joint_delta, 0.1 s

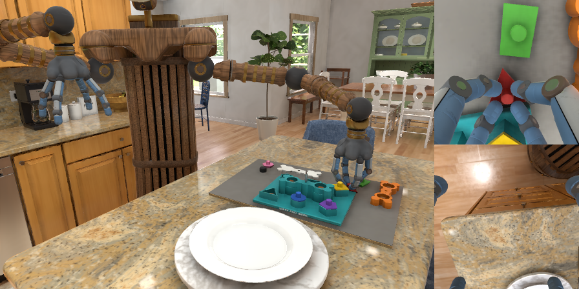R joints 48 105 -75 117 110 -96 -18, 570 -146 352, 0 0 -100, 0 100 0, 195, tips 0 -110 179, 109 0 179, 0 109 179, -109 0 179. L joints 91 84 -98 78 86 -81 -103, 510 817 46, 0 -1 -100, 0 100 -1, 23, tips 0 21 179, 22 0 179, 0 -21 179, -22 0 179. Torso joints 397. Base. Camera 1551 345 543, -95 -2 -31, -1 100 -3

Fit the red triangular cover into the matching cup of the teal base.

Rr500500500 L500498500499498501499490t500494500i496500501m500504501r505500500 B500500500
